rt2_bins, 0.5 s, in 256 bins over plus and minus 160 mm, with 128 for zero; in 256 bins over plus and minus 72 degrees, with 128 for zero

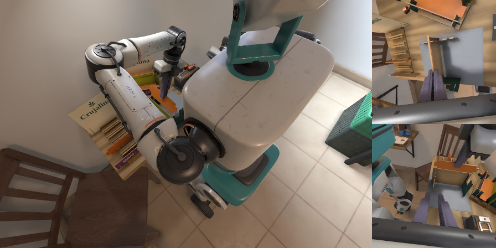R 315 -151 157, 2 82 -57, 100 -3 0, 22. L 404 27 162, 1 42 -91, -2 -91 -42, 2. Base. Camera -41 295 772, 37 -32 -87, -72 -70 -4

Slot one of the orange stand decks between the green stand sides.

0 128 128 128 128 128 128 211 128 128 94 128 128 128 255 128 128 128
